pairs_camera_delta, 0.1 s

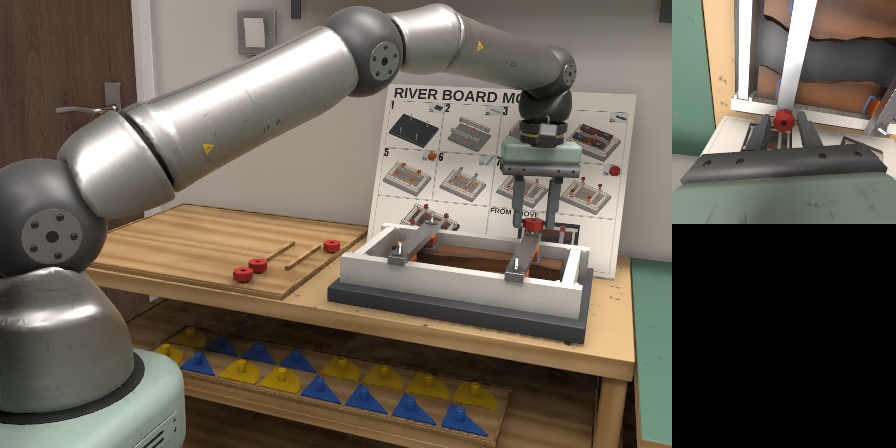R 305 -6 1059, -2 96 27, -99 -5 12, 38. Base. Camera 375, 2 -96 -27

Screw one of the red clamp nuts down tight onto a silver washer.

position x=+0 y=+1 z=+0 rotation rx=+0.4 ry=-26.2 rz=-7.3 | base forward=+0 left=+0 turn_left=+0.0
